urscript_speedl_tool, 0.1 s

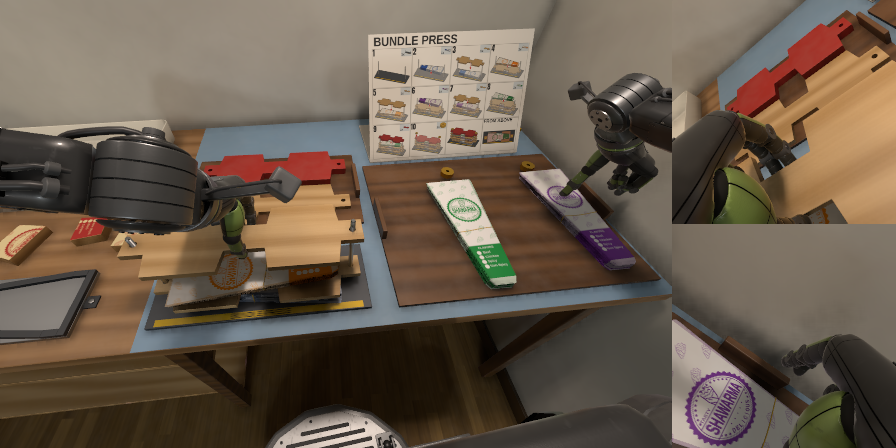R 530 408 445, -1 100 0, 99 1 11, 96, tips 15 -11 123, 24 104 125, 6 105 126, -10 40 66, -21 39 59. L -141 345 275, 1 100 1, 12 1 -99, 40, tips 15 -16 124, 24 -71 126, 7 -72 125, -10 -42 56, -22 -42 51. Base. Head -10 49. Camera 494, 0 76 65, 100 0 0

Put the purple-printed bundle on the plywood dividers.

speedl(in_tool([0.000, 0.000, 0.000, 0.00, 0.00, 0.00]), a=5) # right
rq_move(0) # right
set_thumb([0.000, 0.000, 0.000]) # right
set_index([0.000, 0.000, 0.000]) # right
set_middle([0.000, 0.000, 0.000]) # right
set_ring([0.000, 0.000, 0.000]) # right
set_little([0.000, 0.000, 0.000]) # right
speedl(in_tool([0.003, -0.002, 0.006, 0.00, 0.00, 0.00]), a=5) # left
rq_move(187) # left
set_thumb([0.000, 0.000, 0.000]) # left
set_index([0.000, 0.000, 0.000]) # left
set_middle([0.000, 0.000, 0.000]) # left
set_ring([0.000, 0.000, 0.000]) # left
set_little([0.000, 0.000, 0.000]) # left
set_base([0.000, 0.000, 0.00])
set_head([0.00, 0.00])
